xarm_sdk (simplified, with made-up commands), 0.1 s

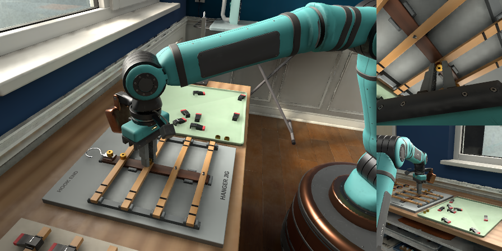R 875 298 48, 0 0 -100, 51 86 0, 14. Base. Camera 738 764 467, 7 -83 -55, -99 -12 4
arm.set_servo_cartesian([875.2, 298.1, 48.4, -179.9, 0.0, 149.5])
arm.set_gripper_position(105)
base.move(0.0, 0.0, 0.0)

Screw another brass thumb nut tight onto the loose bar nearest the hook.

arm.set_servo_cartesian([875.8, 297.9, 48.7, -180.3, -0.1, 125.0])
arm.set_gripper_position(72)
